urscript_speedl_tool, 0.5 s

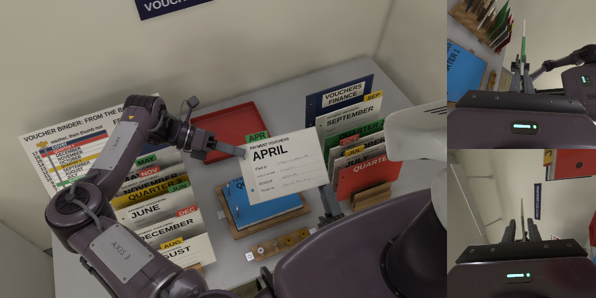R 186 815 431, -26 -58 77, -19 82 54, 25. L -24 725 495, 93 33 -17, 20 -82 -54, 5. Base. Camera 1034, -7 82 57, 100 9 0

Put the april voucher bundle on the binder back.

speedl(in_tool([-0.017, 0.002, 0.045, 0.00, 0.11, 0.00]), a=5) # right
rq_move(255) # right
speedl(in_tool([0.000, 0.000, -0.001, 0.00, 0.00, 0.00]), a=5) # left
rq_move(255) # left
set_base([0.000, 0.000, 0.000])
